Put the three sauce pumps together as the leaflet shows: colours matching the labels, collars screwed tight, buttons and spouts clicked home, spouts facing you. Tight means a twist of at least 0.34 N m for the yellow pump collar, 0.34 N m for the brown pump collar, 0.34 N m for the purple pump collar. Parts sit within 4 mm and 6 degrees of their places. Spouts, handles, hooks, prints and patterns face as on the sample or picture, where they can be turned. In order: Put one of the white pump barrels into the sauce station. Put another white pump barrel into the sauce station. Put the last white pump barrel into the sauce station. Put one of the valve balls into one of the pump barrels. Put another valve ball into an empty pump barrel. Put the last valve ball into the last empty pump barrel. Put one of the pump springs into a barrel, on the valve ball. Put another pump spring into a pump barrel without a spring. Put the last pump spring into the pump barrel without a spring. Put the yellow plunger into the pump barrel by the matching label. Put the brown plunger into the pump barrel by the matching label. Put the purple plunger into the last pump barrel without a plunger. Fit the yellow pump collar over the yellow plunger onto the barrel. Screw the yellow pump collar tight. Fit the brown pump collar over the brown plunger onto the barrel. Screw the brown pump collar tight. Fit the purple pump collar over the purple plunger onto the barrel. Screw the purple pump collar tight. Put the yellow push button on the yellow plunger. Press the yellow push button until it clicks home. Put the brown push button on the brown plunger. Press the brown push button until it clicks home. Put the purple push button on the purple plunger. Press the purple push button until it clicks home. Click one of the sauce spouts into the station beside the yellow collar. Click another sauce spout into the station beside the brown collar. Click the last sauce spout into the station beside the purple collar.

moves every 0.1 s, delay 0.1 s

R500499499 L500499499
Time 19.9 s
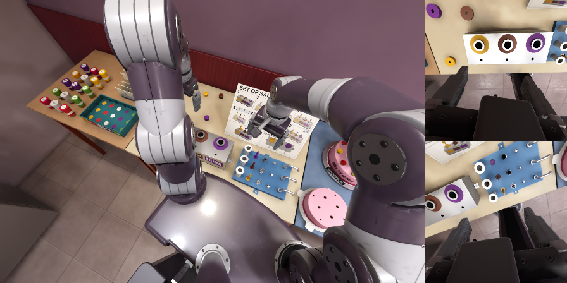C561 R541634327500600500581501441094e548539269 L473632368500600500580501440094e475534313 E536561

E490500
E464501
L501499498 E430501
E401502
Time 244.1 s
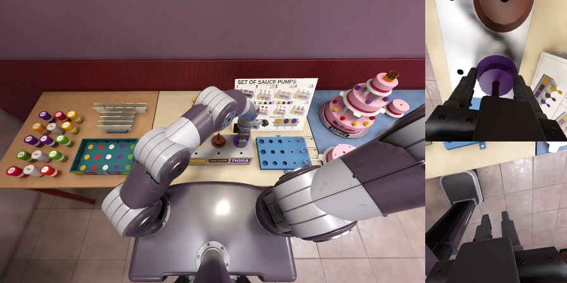C561 R600643285501600500600499499021e555535269 L533688354500600500492500600065e498583318 E500562

L499499499500474500500
L499499499500488500500
L499499499
hold
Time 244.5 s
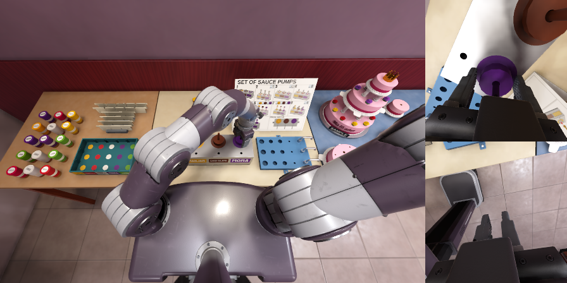C561 R600643285501600500600499499021e555535269 L533688354500600500461500592065e498583318 E500562

L499499500500501500485
hold
hold
hold
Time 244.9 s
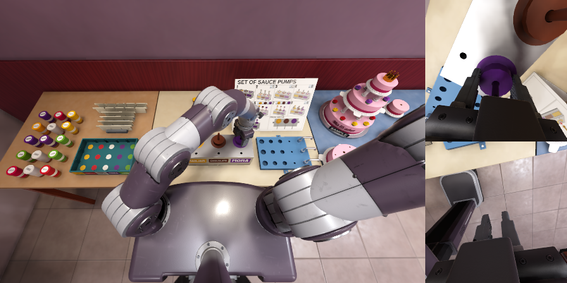C561 R600643285501600500600499499021e555535269 L533688354500600500462500592053e498583318 E500562

L499499499500502500500
L499499499500512500500
L499499499500525500500
L499499499500539500500
L499499499500549500500
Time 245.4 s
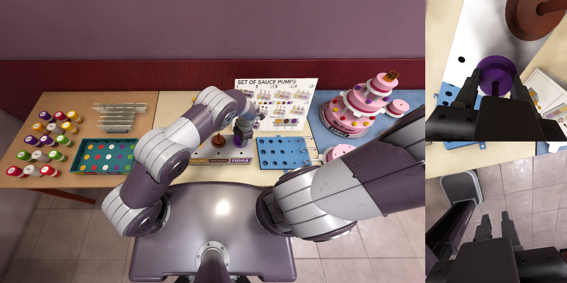C561 R600643285501600500600499499021e555535269 L533688354500600500485500599053e498583318 E500562

L499499499500554499500
L499499498500555499500
L499499498500554499500
L499499498500554499500
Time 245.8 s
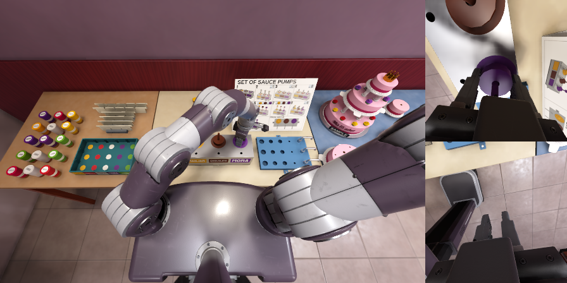C562 R600643284501600500600499499021e555535269 L533688354500600500559500580053e498583318 E500562

L499499498500555499500
L499499498500555499500
L499499498500555499500
L499499498500555499500
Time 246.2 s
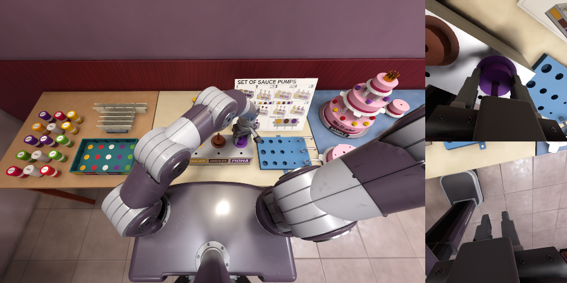C562 R600643284501600500600499499021e555535268 L533689354499600500599501514053e498583318 E500562

L499499498500555499500
L499499498500555499500
L499499498500554499500
L498499498500555499500
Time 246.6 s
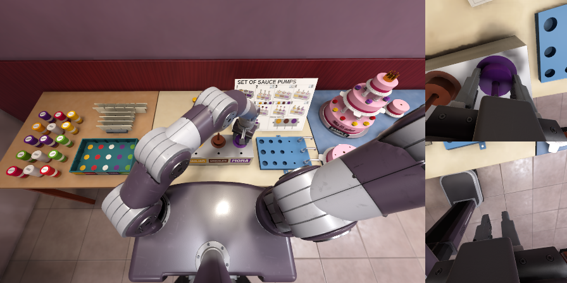C561 R600643284501600500600499499021e555535269 L533689354499600500579501439053e499583318 E500562

L498499498499555499500
L498499498499555499500
L498499498499554499500
L498499498499555500500
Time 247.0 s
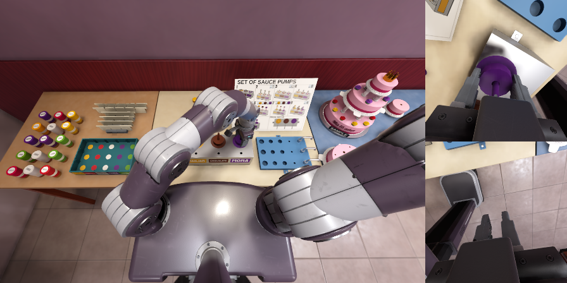C561 R600643285501600500600499499021e554535269 L533689354500600501511501401053e498583318 E500562

L498499498499555500500
L498499498499555500500
L498499499499555500500
L498499499499554500500
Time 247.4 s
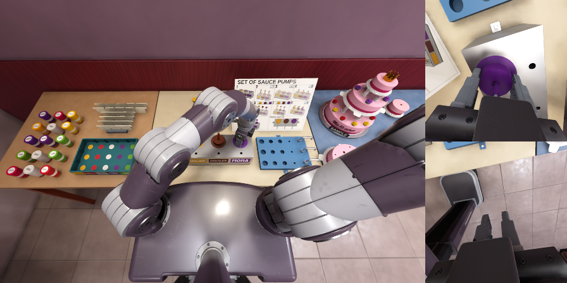C561 R600643285501600500600499499021e555535269 L534689354500600501436501423053e498583318 E500562

L498499499500554500500
L498499499500555500500
L498499499500555500500
L499499499500553500500
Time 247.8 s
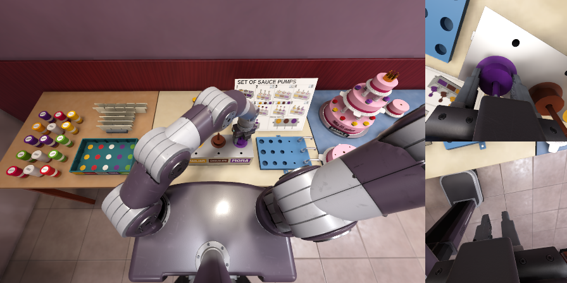C561 R600643285501600500600499499021e555535269 L533689354500600500400500492053e498583318 E500562

L499499499500545500500
L499499499500534500500
L499499499500519500500
hold
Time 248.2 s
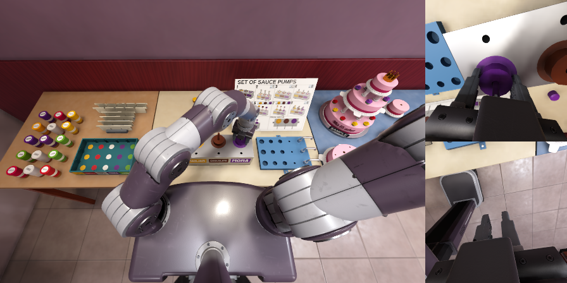C561 R600643285501600500600499499021e555535269 L533689354500600500412500548053e498583318 E500562

hold
hold
L499499499500500500511
hold
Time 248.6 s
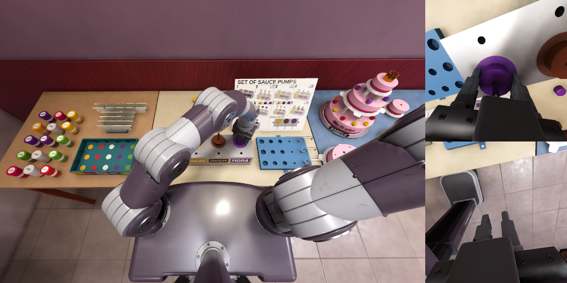C561 R600643285501600500600499499021e555535269 L533689354500600500414500550064e498583318 E500562

hold
hold
L499499499500493500500
L499499499500482500500
L499499499500468500500
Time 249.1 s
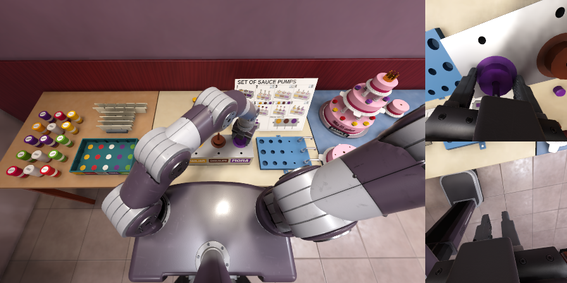C561 R600643285501600500600499499021e555535269 L533689354500600500410500544064e498583318 E500562

L499499500500455500500
L499499500500448500500
L499500499500446500500
L499500499500445500500
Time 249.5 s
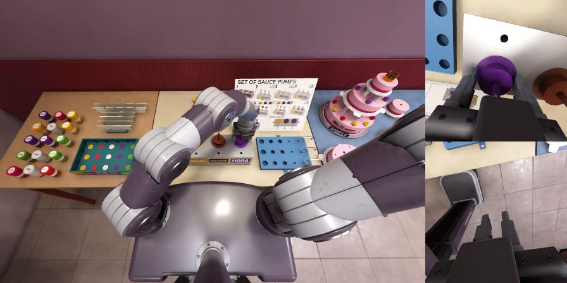C561 R600643285501600500600499499021e555535269 L533689354500600500402500480064e498583318 E500562

L499499499500445501500
L499499499500445501500
L499499499500446500500
L499499499500446500500
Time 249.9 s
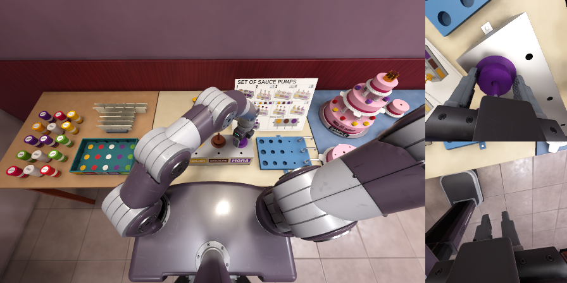C561 R600643285501600500600499499021e555535269 L533689354500600500446500416064e498583318 E500562

L499499500500445500500
L499499499500445500500
L499499499500445500500
L499499499500445500500
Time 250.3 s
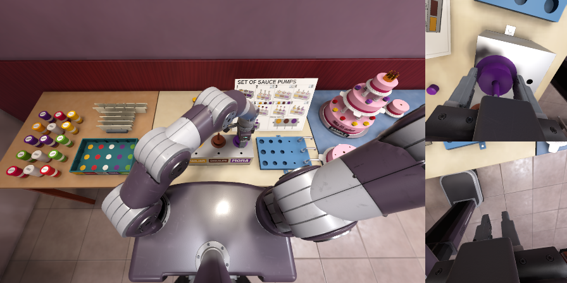C561 R600643285501600500600499499021e555535269 L533689354500600500523500403064e498583318 E500562

L499499499500445500500
L499499499500445500500
L499499499500446500500
L499499500499446500500
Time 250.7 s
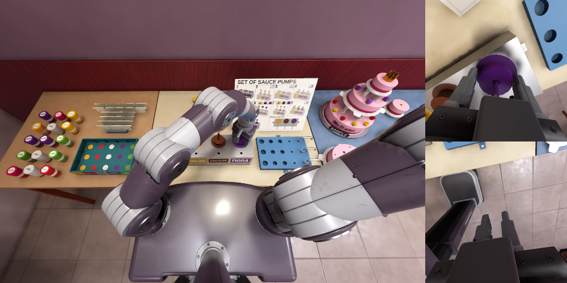C561 R600643285501600500600499499021e555535269 L533689354500600500586500448064e498583318 E500562

L499499500499445500500
L499499499500445500500
L499499499500445500500
L500499499500445500500
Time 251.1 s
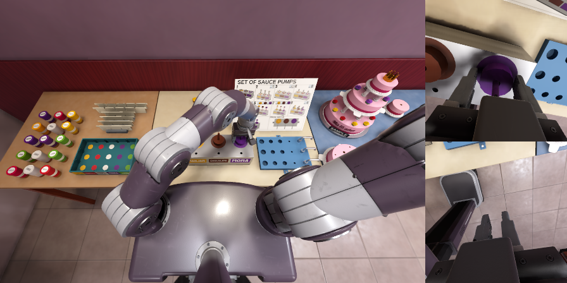C561 R600643285501600500600499499021e555535269 L533689354500600500597500525064e498583318 E500562

L499499499500445501500
L499499499500445501500
L499499500500445500500
L499499500500446500500
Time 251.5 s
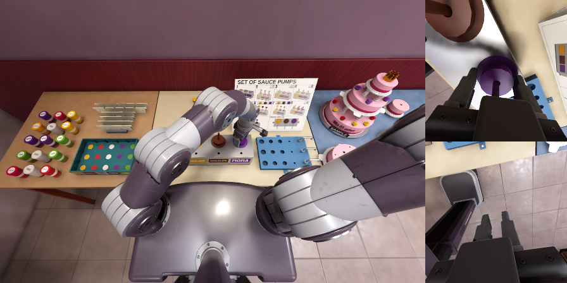C561 R600643285501600500600499499021e555535269 L533689354500600500549500587064e498583318 E500562

L499499499500446500500
L499499499501451500500
L499499499501460500500
L500499499500474500500
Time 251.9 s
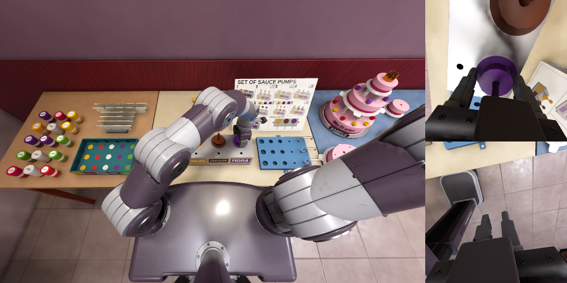C561 R600643285501600500600499499021e555535269 L533689354500600500477500597064e498583318 E500562

L499500499500488500500
L499500499500497500500
L499499499
L499499500500500500481
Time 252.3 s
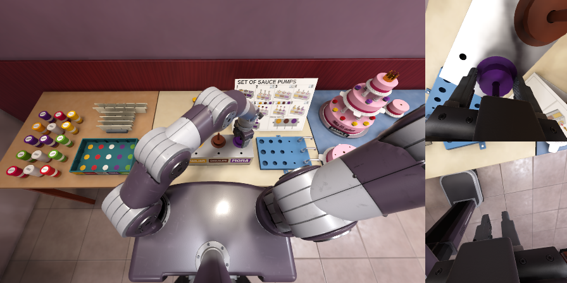C561 R600643285501600500600499499021e555535269 L533689354500600500461500592064e498583318 E500562

L499499500
L499499499
hold
L499499499500503500500
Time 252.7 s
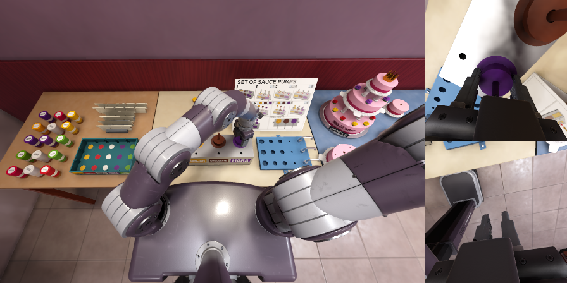C561 R600643285501600500600499499021e555535269 L533689354500600500461500592053e498583318 E500562

L499499499500513500500
L499499499500526500500
L499499499500540500500
L499499499500550499500
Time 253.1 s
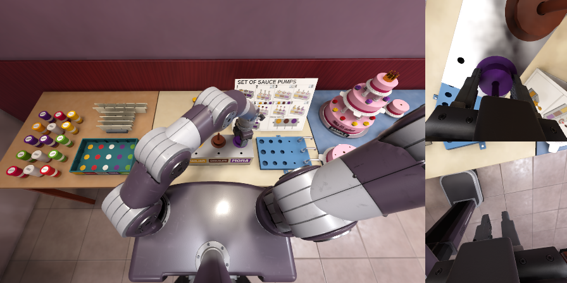C561 R600643285501600500600499499021e555535269 L533689354500600500486500599053e499584318 E500562

L499499499500555499500
L499499498500556499500
L499499498500557499500
L499499498500556499500
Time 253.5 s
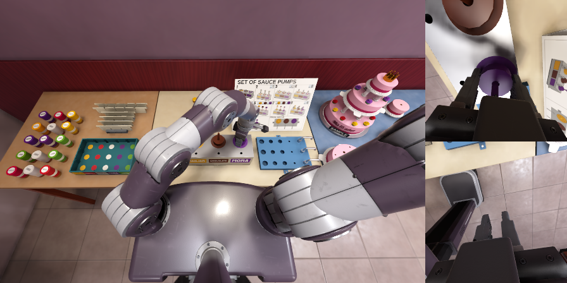C562 R600643284501600500600499499021e555535269 L533689354500600500561500579053e498584318 E500562

L499499498500556499500
L499499498500556499500
L499499498500557499500
L499499498500558499500
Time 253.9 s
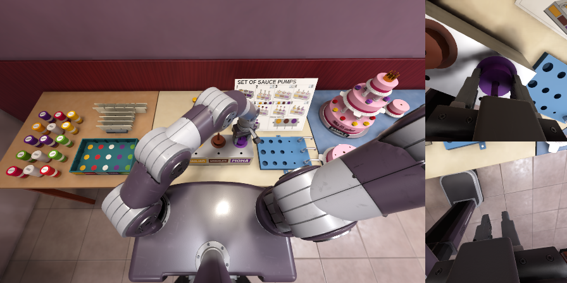C561 R600643284501600500600499499021e555535269 L533689354500600500599500511054e498583318 E500562

L499499499500560500500
L499499500500560500500
L499500500500560500500
L499500499500560499500
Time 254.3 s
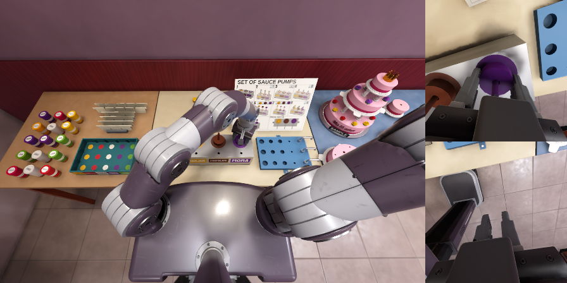C561 R600643285501600500600499499021e555535269 L533689354500600500576500435054e499584318 E500562

L499500499500559499500
L500500499500559500500
L499500499500560500500
L499500498500560500500
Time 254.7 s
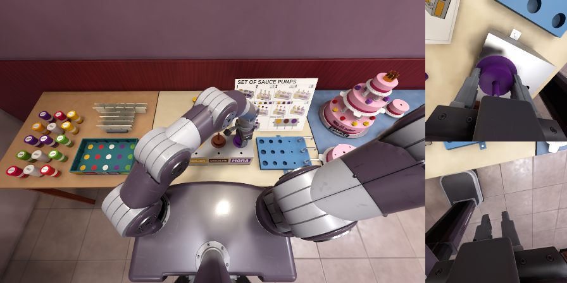C561 R600643285501600500600499499021e555535269 L534689354500600500505500400054e499584318 E500562

L498500498500560500500
L499499498499560500500
L499499498500559500500
L499500498500559500500
